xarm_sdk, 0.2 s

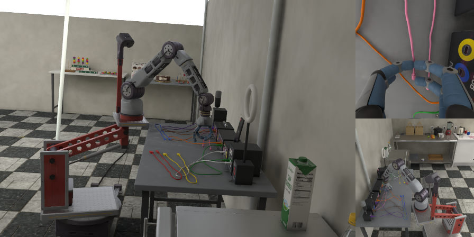R 668 -447 837, 2 -4 -100, 95 -32 3, 0, tips 19 -8 132, 18 6 133, -18 7 131, -18 -52 145. Base. Camera -95 -2401 1420, 28 94 -21, 96 -27 7
arm.set_servo_cartesian([668.4, -446.7, 837.4, 178.3, 1.9, 71.2])
arm.set_gripper_position(0)
arm.move_thumb(18.7, -7.6, 132.3)
arm.move_index(18.4, 5.7, 132.9)
arm.move_middle(-18.4, 6.7, 131.0)
arm.move_ring(-18.4, -52.2, 144.7)
base.move(0.0, 0.0, 0.0)

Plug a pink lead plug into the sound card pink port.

arm.move_thumb(18.9, -6.0, 131.8)
arm.move_index(18.4, 4.9, 132.5)
arm.move_middle(-18.4, 6.8, 130.9)
arm.move_ring(-18.4, -59.2, 146.8)
base.move(-0.1, -0.1, 0.0)
